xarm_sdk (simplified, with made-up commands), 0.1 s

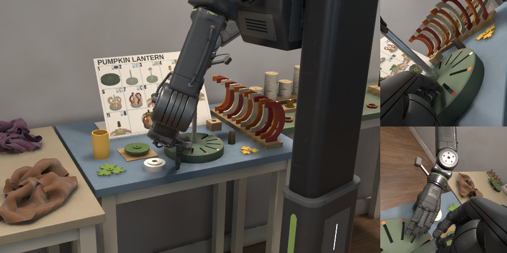R 406 -4 980, -2 0 -100, -17 99 0, 0, tips 5 30 104, 20 48 106, 5 37 61, -8 35 53, -19 34 47. L 349 92 825, 15 -26 -95, -48 83 -30, 81, tips 13 11 103, 18 -90 104, 3 -90 105, -11 -90 102, -24 -88 86. Base. Camera -771 1034 1472, 71 -61 -35, -65 -76 1
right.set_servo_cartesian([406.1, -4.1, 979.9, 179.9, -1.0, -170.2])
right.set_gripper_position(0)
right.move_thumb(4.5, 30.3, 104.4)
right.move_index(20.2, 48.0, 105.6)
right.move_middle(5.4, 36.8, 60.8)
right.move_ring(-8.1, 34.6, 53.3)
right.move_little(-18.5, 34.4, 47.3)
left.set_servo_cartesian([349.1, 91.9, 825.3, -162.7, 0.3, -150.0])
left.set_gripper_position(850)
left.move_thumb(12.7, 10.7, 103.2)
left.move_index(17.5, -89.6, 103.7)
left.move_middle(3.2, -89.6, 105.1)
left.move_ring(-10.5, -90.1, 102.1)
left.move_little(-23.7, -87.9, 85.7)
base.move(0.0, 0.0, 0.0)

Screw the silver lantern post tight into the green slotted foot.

right.set_servo_cartesian([407.3, -4.0, 978.5, 180.0, -1.0, -170.2])
right.move_thumb(12.9, 36.1, 102.6)
right.move_index(16.2, 42.0, 102.6)
right.move_ring(-8.1, 34.6, 53.5)
right.move_little(-18.4, 34.3, 46.5)
left.set_servo_cartesian([348.2, 92.7, 816.3, -164.6, -0.2, -150.1])
left.set_gripper_position(768)
left.move_thumb(12.8, 10.1, 103.7)
left.move_index(17.5, -89.5, 103.7)
left.move_middle(3.4, -75.0, 107.2)
